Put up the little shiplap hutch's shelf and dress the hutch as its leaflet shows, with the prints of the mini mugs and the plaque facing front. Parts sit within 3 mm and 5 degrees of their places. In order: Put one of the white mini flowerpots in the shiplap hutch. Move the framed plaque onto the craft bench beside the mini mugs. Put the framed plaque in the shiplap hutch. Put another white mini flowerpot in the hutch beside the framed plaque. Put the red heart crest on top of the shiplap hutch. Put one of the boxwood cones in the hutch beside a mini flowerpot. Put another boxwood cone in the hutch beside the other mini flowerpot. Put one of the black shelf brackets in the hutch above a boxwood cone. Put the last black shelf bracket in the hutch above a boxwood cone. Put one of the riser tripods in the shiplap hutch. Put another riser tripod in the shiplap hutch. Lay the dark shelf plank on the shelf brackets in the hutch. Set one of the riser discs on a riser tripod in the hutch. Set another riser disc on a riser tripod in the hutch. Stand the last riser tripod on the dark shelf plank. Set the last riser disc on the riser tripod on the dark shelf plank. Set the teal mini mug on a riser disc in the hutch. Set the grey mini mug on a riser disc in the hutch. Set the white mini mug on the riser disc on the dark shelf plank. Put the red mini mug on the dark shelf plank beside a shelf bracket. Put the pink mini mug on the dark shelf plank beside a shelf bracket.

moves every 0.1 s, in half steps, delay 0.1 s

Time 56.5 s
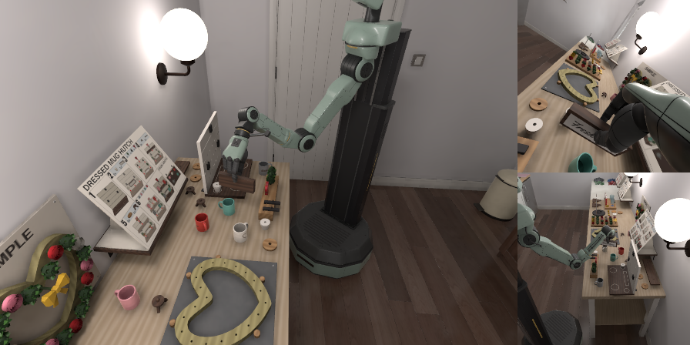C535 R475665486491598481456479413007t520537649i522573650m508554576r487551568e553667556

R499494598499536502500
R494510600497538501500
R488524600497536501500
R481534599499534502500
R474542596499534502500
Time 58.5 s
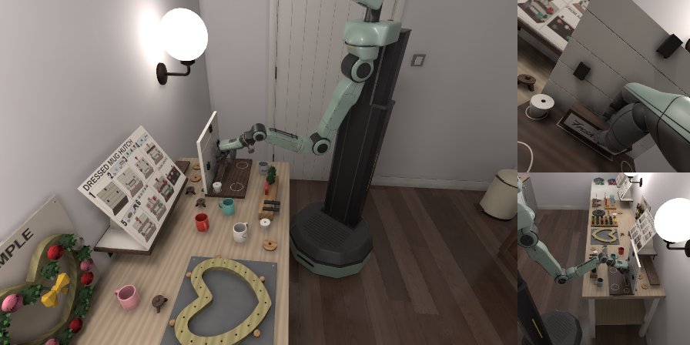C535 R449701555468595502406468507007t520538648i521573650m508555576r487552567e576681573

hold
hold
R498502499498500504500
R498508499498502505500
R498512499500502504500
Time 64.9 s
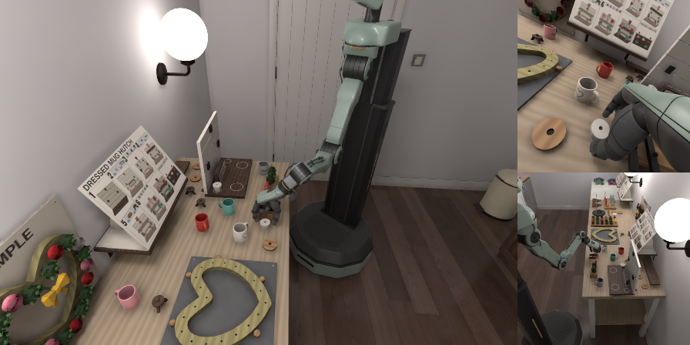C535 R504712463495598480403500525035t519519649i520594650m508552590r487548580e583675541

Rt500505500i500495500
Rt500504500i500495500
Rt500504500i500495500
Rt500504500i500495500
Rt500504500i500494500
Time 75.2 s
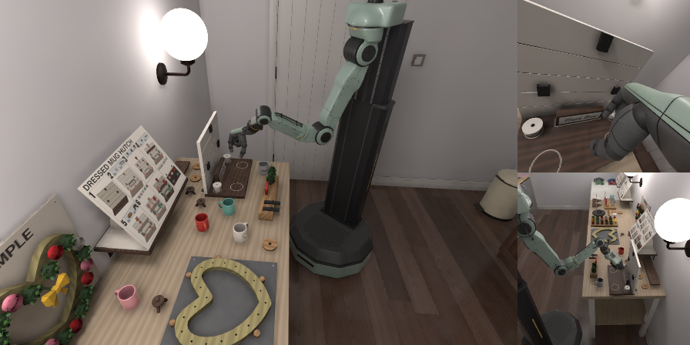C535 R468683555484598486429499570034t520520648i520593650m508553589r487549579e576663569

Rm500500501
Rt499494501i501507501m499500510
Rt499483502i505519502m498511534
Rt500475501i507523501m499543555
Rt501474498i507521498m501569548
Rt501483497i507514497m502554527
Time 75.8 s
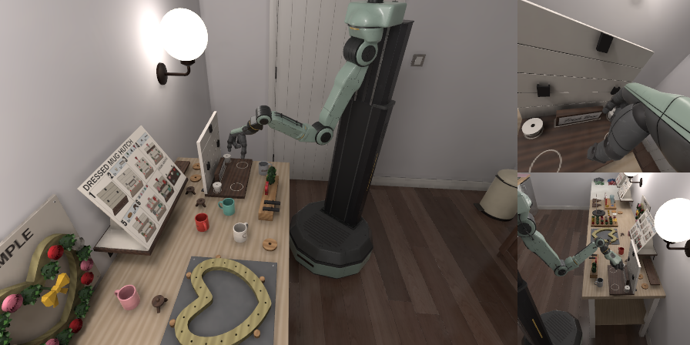C535 R468683555484598486429499570075t519500650i525614652m506574636r487549579e576663569

Rm502532505
Rm501514500
hold
Ri500501500
R501496498501498498500t500507501i500495501m500496500
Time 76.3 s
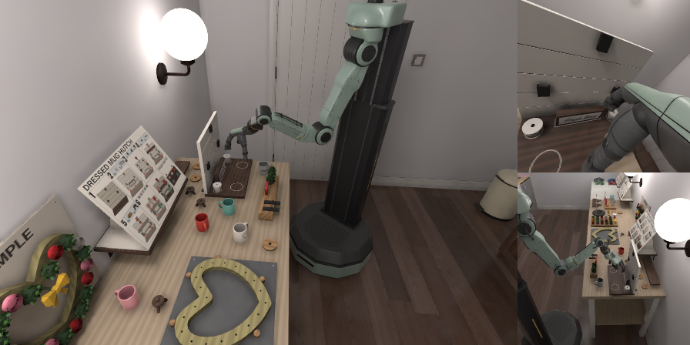C535 R468683555484598486429499570115t520488648i531625649m508624650r487549579e576663569

R504488495501492498500t500511501i500491501m500491500
R511480485503486497500t499513501i500489501m500489500
R529480465504480495500t499512500i500493499m500489500
R545484444505474494500t499511500i500493499m500490500
R556496431507474494500t500511500i500492499m500489500
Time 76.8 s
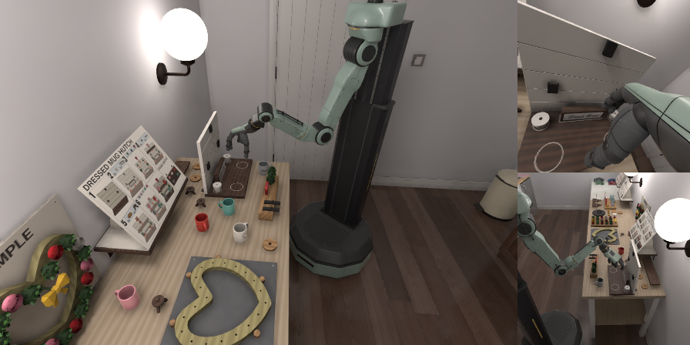C535 R471679550488598487422499562093t519501649i531613651m508614650r487549579e576663568

R563504423507476494500t500511500i500490500m500489500
R565510420507478494500t500511500i500490500m500489500
R566516422505480494500t500510500i500489500m500489500
R563520423504480495500t500509500i500489500m500489500
R563524423504478495500t500508500i500489500m500489500
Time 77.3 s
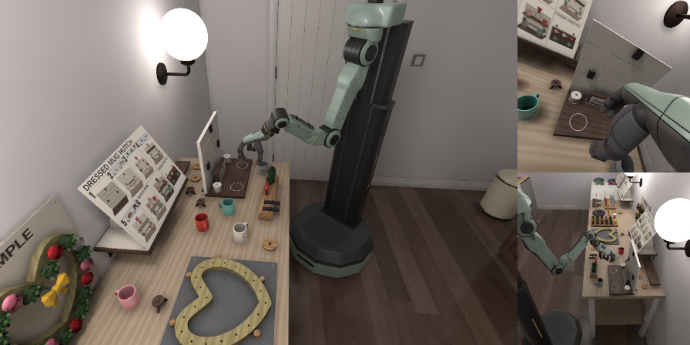C535 R490681528495600492409499542058t519519649i531597650m508596650r487549579e587666565

R562530425506476496500t500508500i500489500m500489500
R556534431506476496500t500509500i500489500
R544536447506476496500t500508500i500494500m500494500
R526532466504480495500t500503500i500495500m500496500
R512524483503486497500i500498500m500498500
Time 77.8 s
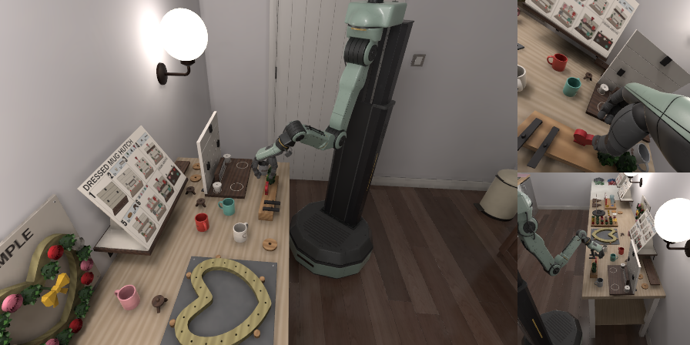C535 R505689511499600498402499522033t519530649i531582650m508583650r487549579e592667564

R505516494501490498500t501504499i500496499m500496499r500500499
Rt501500500i500499500m500499500r500500501
R500502500t500501500
R500500500500500500500m500501500r500500501
hold
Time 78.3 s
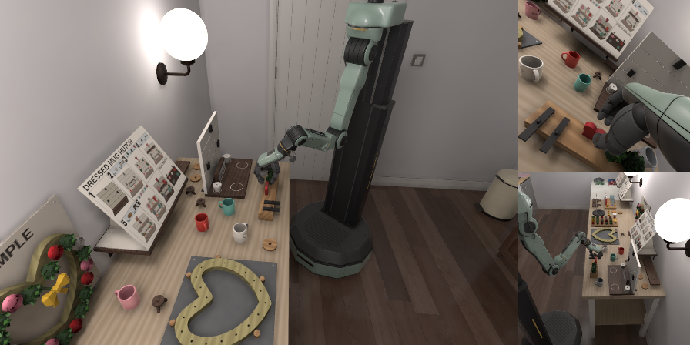C535 R507693508501600500401501514028t520532649i531580650m508580650r487549580e594667565

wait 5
R498512499
R497526501499500502500
R499532502
R500530500t500502500i500498500m500498500
R500524500t500505500i500494500m500495500
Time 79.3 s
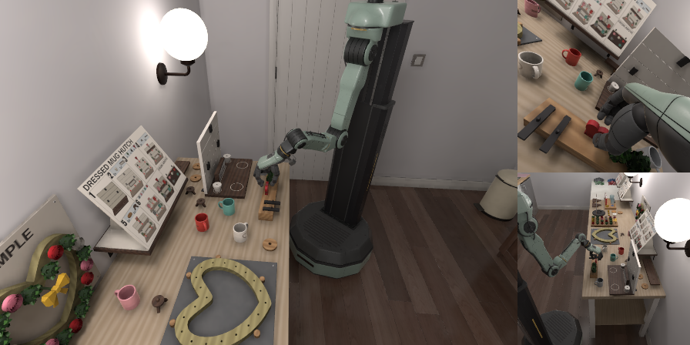C535 R506697509500600500401500514029t519532649i531580650m508580650r487549580e595668566

R500518500t500505500
Rt500505500i500494500m500495500
R500502500t500504500i500494500m500495500
Rt500504500i500494500m500495500
Rt500504500i500494500m500495500
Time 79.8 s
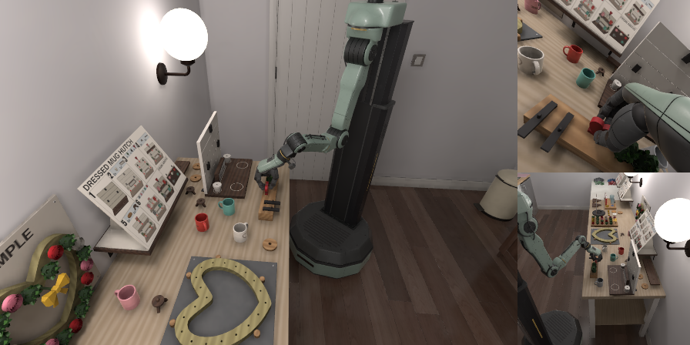C535 R506701508500600499401500514015t520538649i531572650m508573650r487549580e596668567

Rt500505500i500494500m500495500
Rt499500500i500499500m500495500
Rt501508497i499495498m500497498r500500498
Rt502517494i498492496m499494496r500500496
Rt503525491i498488495m499492495
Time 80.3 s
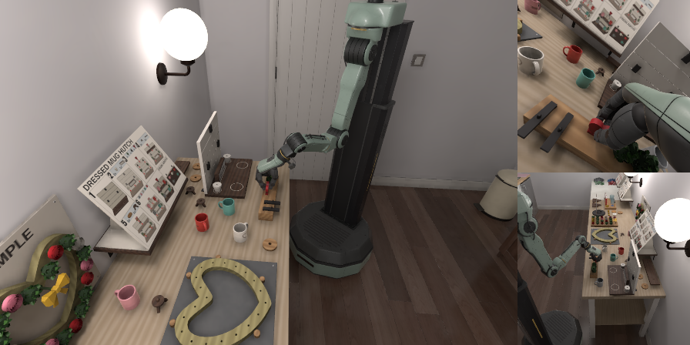C535 R506701508500600499401500514009t520540649i531568651m508568650r487549580e596668567

Rt502523492r500500496
Rm500491496r500500497
Rr500500497
R500498500r500500497
R500486500
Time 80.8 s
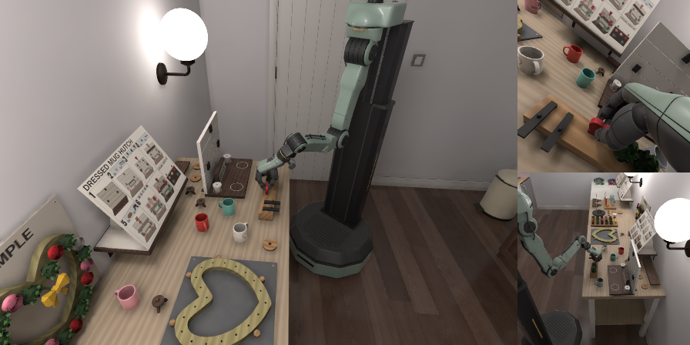C535 R506701508500600500401500514006t520542648i532567650m509568649r487549574e596668567

R500468500r500501497
R501448498
R497430501r500501497
R480420515
R461418528t503522492r500501498
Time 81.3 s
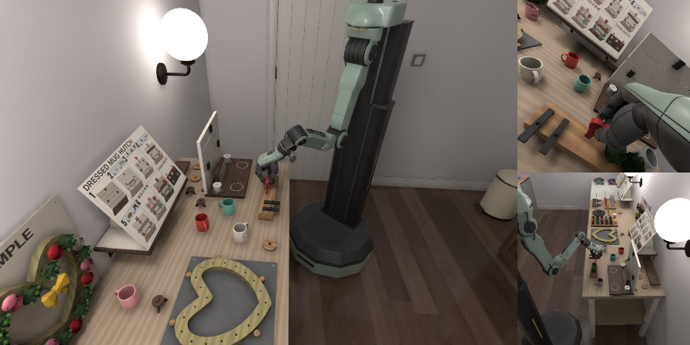C535 R505688509500600499401500514006t520542648i532567650m509569650r487550570e591667563

R447420535
R440424541
R436428544502500501500m498490495r500501499
R436430544
R436430544
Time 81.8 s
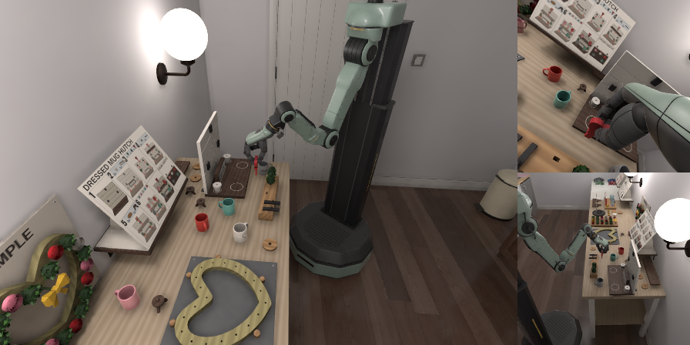C535 R492668519500600499401500514006t520542648i532567650m509569650r487551568e579663559

R436432544
R435434545
R435434545
R434434545
R433434546500500500500
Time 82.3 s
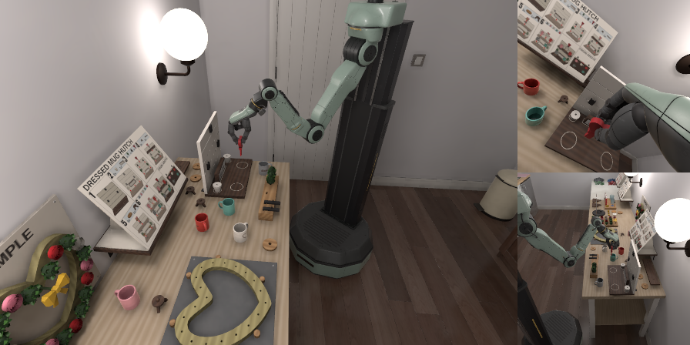C535 R472648532500600500401500514006t520542648i532567650m507568649r487551567e555651557

R433434546
R433436546500500500500
R432438548
R432440548500500500500
R433444546
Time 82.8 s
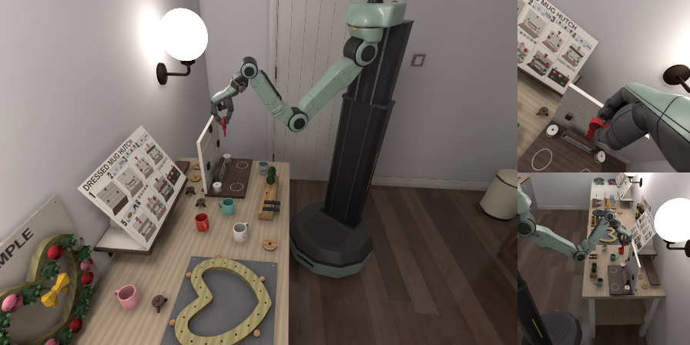C535 R454632545501600500401501514006t520542648i532567650m507568649r487551567e539639560

R436450544
R446466537500500500500
R459482528
R477502516
R491516505499500502500
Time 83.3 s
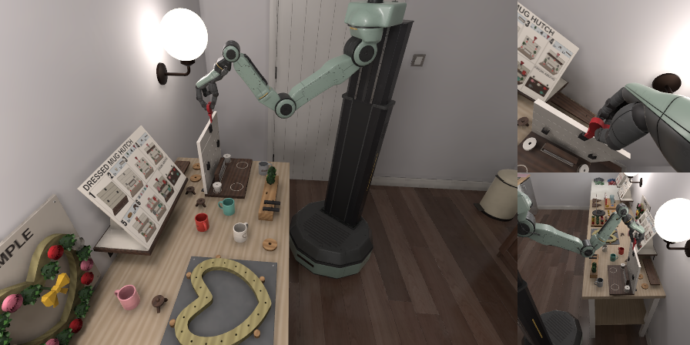C535 R438620556503600500401503514006t520542648i532567650m507568649r487551567e526624566

R498512499i497488495
hold
hold
R503508499499500502500
R503514497498500504500
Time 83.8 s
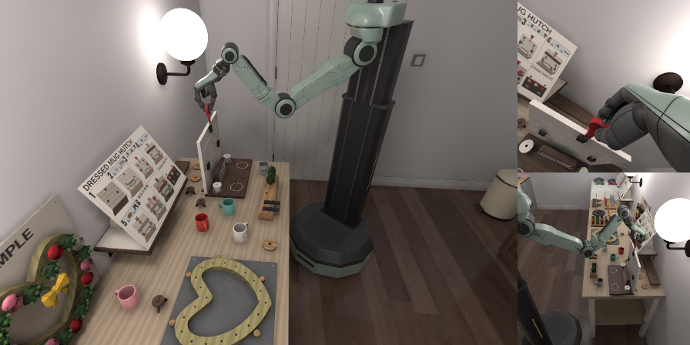C535 R437623557502600499401502514006t520542648i531567650m507568649r487551567e527626567

R502514496
R501514498
R500522500
R500528500
R500530500
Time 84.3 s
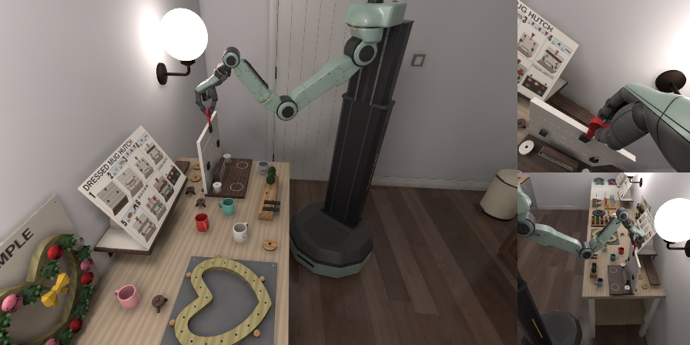C535 R437628556501600499401501514006t520542648i531567650m507568649r487551567e530630567

R500532500
R500528500
R500520500
R502510501
hold
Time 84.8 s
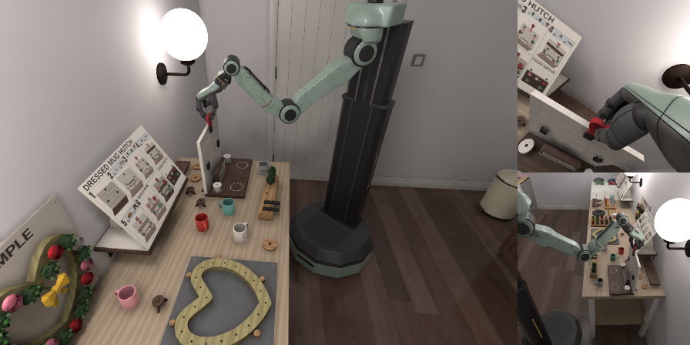C535 R437635556500600499401501514006t520542648i531567650m507568649r487551567e532633568

hold
Rt502517495i498490497m500493497
Rt501506498i499497499m500498499
Rt500499500i500501500m500501500
hold
Rt500499500i500501500m500501500
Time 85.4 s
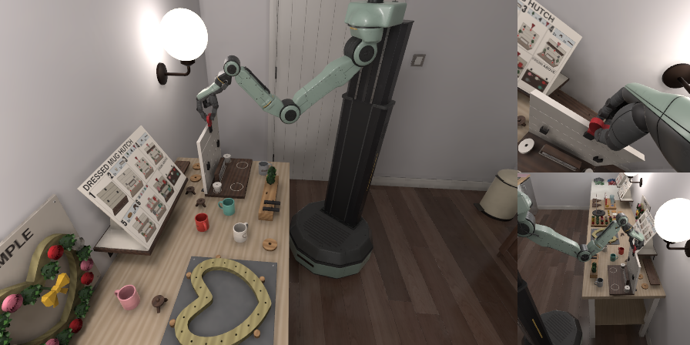C535 R437635556500600499401501514009t520541648i531568650m508570650r487551567e532633568

hold
Rt500497500i500503500m500503500
Rt500495500i500508500m500506500r500499503
Rt500495500r500497507
Rt500498500i500505500r500497509
Rr500498508
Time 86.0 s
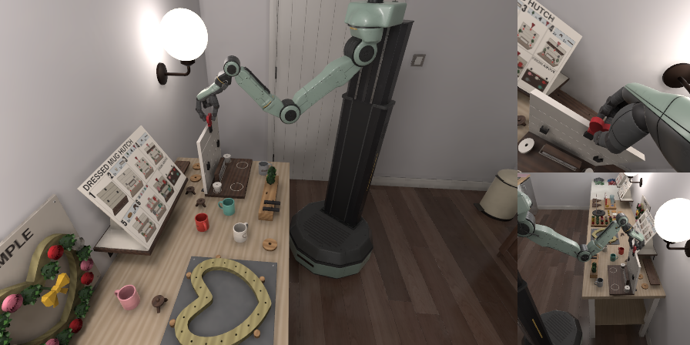C535 R438635556500600499401501514021t519535649i531576650m508576650r487549572e532633568

R500488500t500499500i499502500m501502500r500500505
R500476500r500500503
R500466500
R501464498r500500501
R501476498
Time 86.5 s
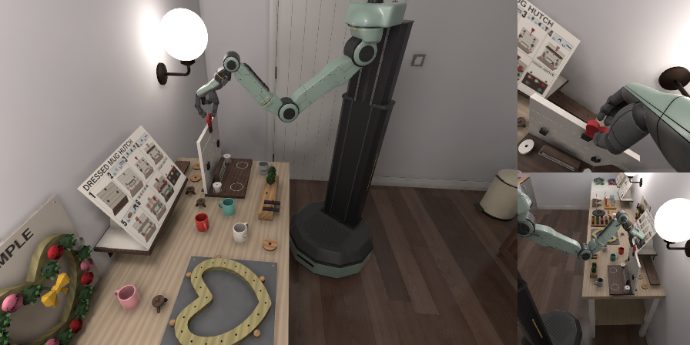C535 R437629556500600499401500514025t519535648i530578650m508578650r487548579e530631568

hold
R500500500
hold
R500496500t500498500i500501500m500502500
R501482492503500499500t500495500i500505500m500505500
R505470480504498500500t500491500i500508500m500509500
R515472452507496499500t500489500i500511500m500510500
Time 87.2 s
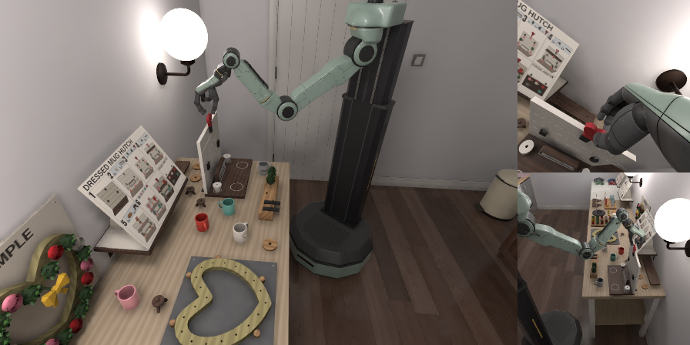C535 R438626556501600499401501514028t519533649i530580650m509580650r487548579e528628567

R525484426509496500500t500488500i500511500m500511500
R534502410509496500500t500492500
R543520405507494499500
R549534412507496499500
R553544421507496499500
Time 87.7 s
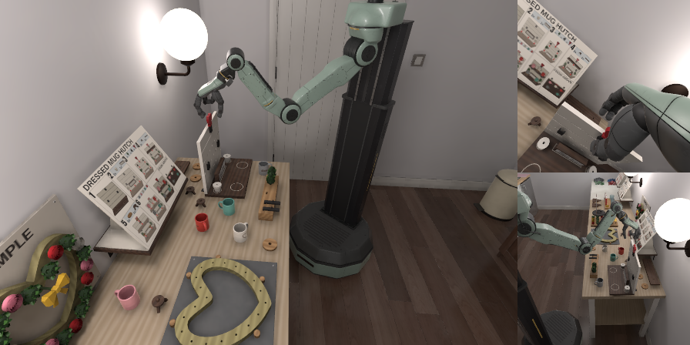C535 R445624536501600506400500510055t519519649i530593650m509593650r487548579e532628554

R560552431507496499500
R565558439507496499500
R570564453505496498500
R573568465505496498500
R573570478507496499500
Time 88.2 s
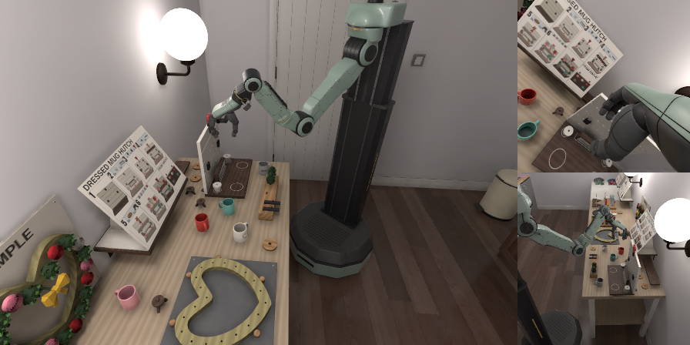C535 R464641517501599514400500506056t519519649i530594650m509594650r487548579e551643544

R575572490507498499500
R578572502505498498500
R577570513505496498500
R575568523505496498500
R575568534507498499500
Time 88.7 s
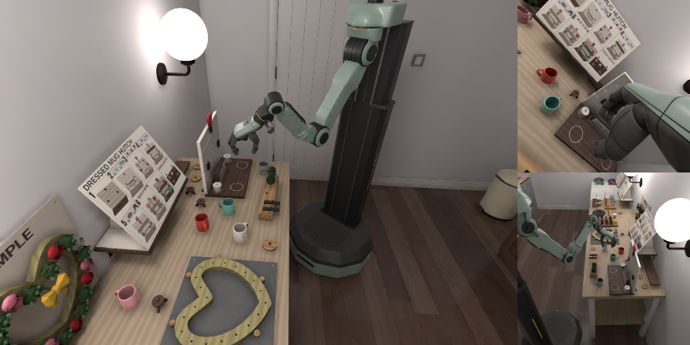C535 R484659516500598519400500503056t519519649i530594650m509594650r487548579e568655549

R571566541507498499500
R570564545505496498500
R566564552507496499500
R561562554507498499500
R552554550507498499500
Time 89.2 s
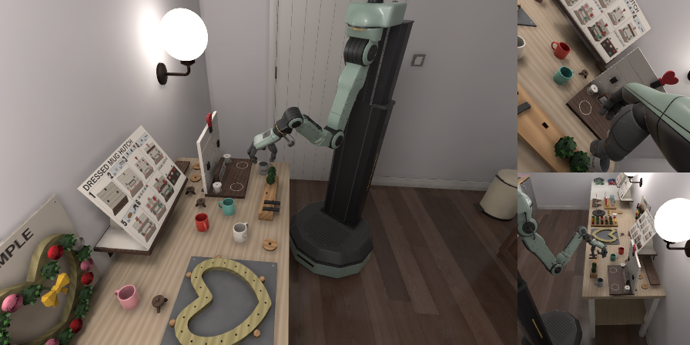C535 R505679530500597526400500499056t519519649i530594650m509594650r487548579e595668568

R539544540507496499500
R525536527505496498500
R515528516505498498500
R507516508
hold
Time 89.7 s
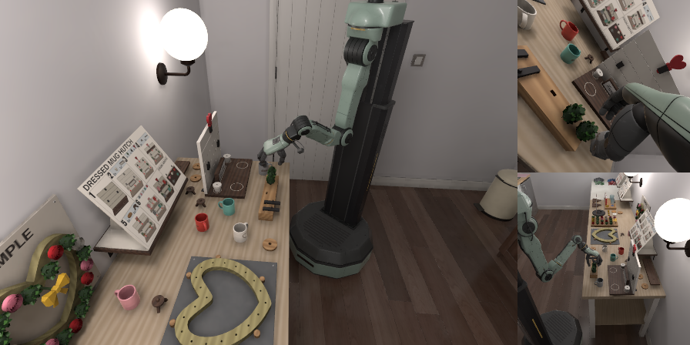C535 R514689538500595531400501497056t519519649i530594650m509594650r487548579e604669576

hold
R498512499
R498524499
R500534500501500503500
R500542500
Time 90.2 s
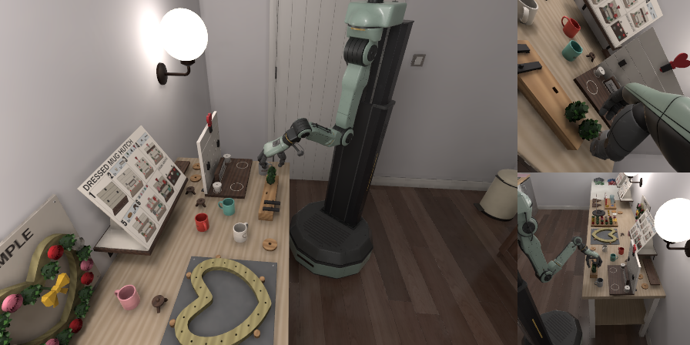C535 R513693538500595531400501497056t519519649i530594650m509594650r487548579e606670577

R500538500
R500530500t500503500i500498500m500498500
R500522500t500506500i500494500m500495500
R500516500
Rt500505500i500494500m500495500
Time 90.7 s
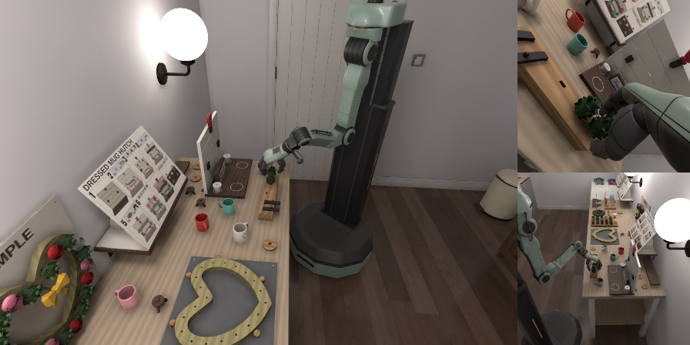C535 R513701538499595531400500497052t519521649i530592650m509592650r487548579e607670579

R500502500t500504500i500494500m500495500
Ri500494500m500495500
Rt500503500i500494500m500495500
Rt500504500i500494500m500495500
Rt500504500i500497500m500495500
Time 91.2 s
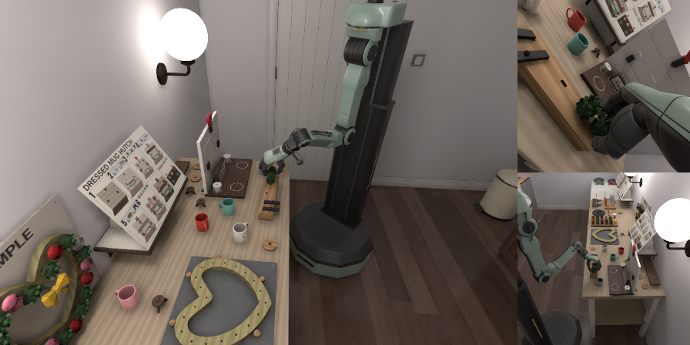C535 R513703538499595531400500497036t519527649i530582650m509583650r487548579e608670579

Rt500499500i500499499m500495500
Rt500503500i500496499m500499500
Rt501511498i499492498m499497498r500500498
Rt501516497i499492498m499496498r500500496
Rt501514497
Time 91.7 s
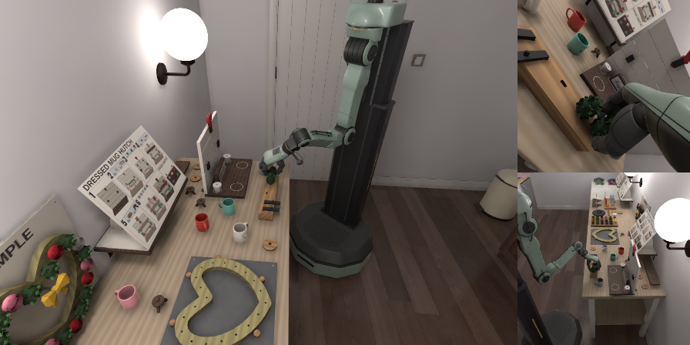C535 R513702538499595531400500497033t519528649i531580650m508580649r487548578e608670579

Rt501514497i499491498m500495498r500500496
R500498500r500500497
R500486500r500500497
R500470500r500501497
R500450500500498500500
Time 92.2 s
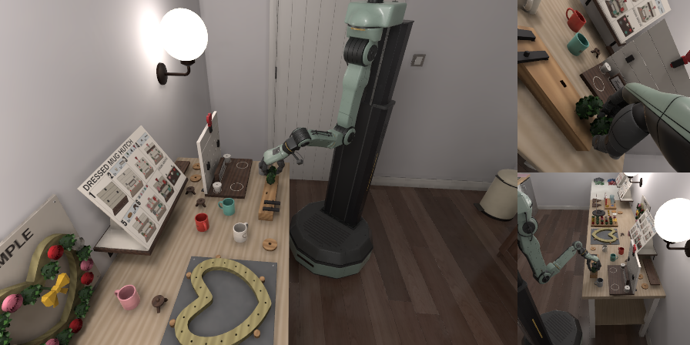C535 R513700538499595531400500497032t519529649i531580650m508580649r487548573e607670578

R500432500500494500500m500495499r500501497
R495414498500484500500t501514497r500501497
R485406495501474498500t501516496i499490497m500494498
R474412495501468498500t502518495i499489497m500492497r500501498
R462426492500466500500r500502499
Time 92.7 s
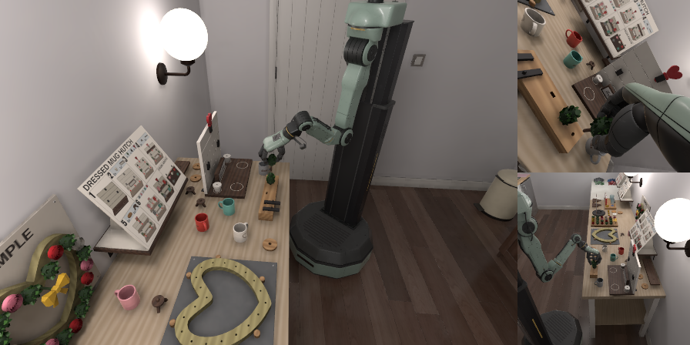C535 R512681538495595530401500485032t519529649i531580650m508580650r487550569e602669575

R450442488500466500500t502519496
R440458486500464500500
R432476485500464500500
R426488484500466500500
R422498482500466500500
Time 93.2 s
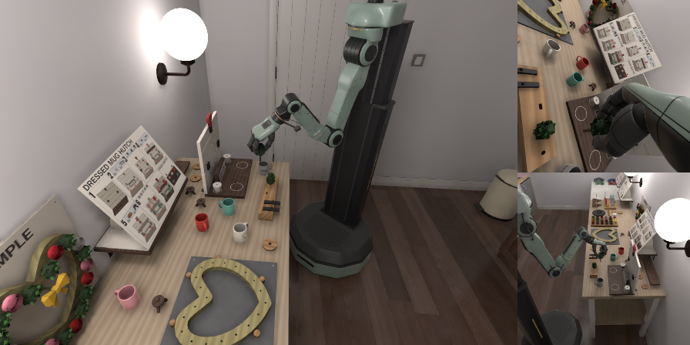C535 R497667534485595527412500452031t519529649i532579650m508580649r487552568e587666568

R419508481497466501500
R417518480497464501500
R417524480499464502500
R419530481499466502500
R421534482497466501500
